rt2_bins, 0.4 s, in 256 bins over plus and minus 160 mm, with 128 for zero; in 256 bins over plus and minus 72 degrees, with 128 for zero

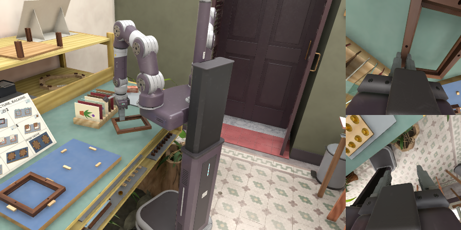R 224 -403 172, 0 -1 -100, -1 -100 1, 71. L 310 179 67, 0 -1 -100, -93 38 -1, 15. Base. Camera -789 947 786, 60 -65 -46, -71 -70 6

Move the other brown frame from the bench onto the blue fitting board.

0 128 128 128 128 128 128 62 92 206 135 128 128 189 255 128 128 128
